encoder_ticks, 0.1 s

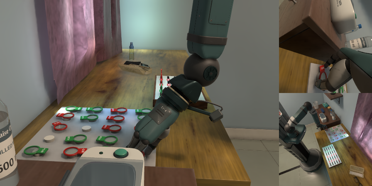R joints -53 61 114 -38 -37, 380 410 24, 41 -6 -91, 14 99 0, 25, tips 15 19 124, 15 75 125, 7 44 74. Torso joints 714. Base. Camera 85 833 354, 54 -77 -33, -82 -58 0
1446,2743,3341,1612,1624,25,15,19,124,15,75,125,7,44,74,714,0,0,2048

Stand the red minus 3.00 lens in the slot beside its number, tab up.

1434,2792,3376,1418,1423,25,15,19,124,15,75,125,7,44,74,714,0,0,2048
